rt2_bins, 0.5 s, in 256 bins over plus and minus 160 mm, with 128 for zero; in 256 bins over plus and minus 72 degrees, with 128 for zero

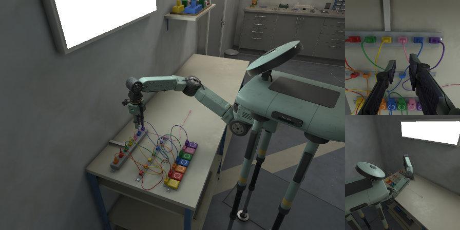R 670 383 1018, 0 0 -100, 30 -95 0, 27. Base. Camera -147 1064 1810, 52 -63 -57, -77 -64 -1

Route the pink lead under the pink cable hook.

0 113 119 124 127 128 134 199 128 128 128
